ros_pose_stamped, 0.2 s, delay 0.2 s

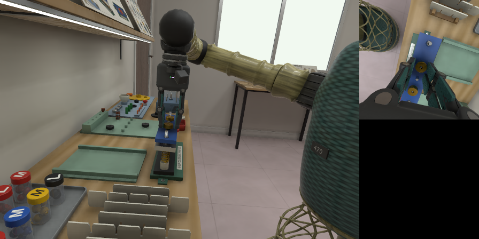R 596 -71 136, 2 0 -100, 100 -7 2, 29. Base. Camera 616 493 315, -8 -95 -30, -100 6 7
pose: {position: {x: 0.5956, y: -0.0709, z: 0.1362}, orientation: {x: 0.731, y: 0.682, z: 0.005, w: 0.006}}
gripper: {position: 0.0293}
base: {forward: 0.0000, left: 0.0000, turn_left: 0.000}

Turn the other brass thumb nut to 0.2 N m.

pose: {position: {x: 0.6070, y: -0.0678, z: 0.1363}, orientation: {x: 0.732, y: 0.682, z: 0.001, w: 0.003}}
gripper: {position: 0.0269}
base: {forward: -0.0001, left: 0.0000, turn_left: 0.000}
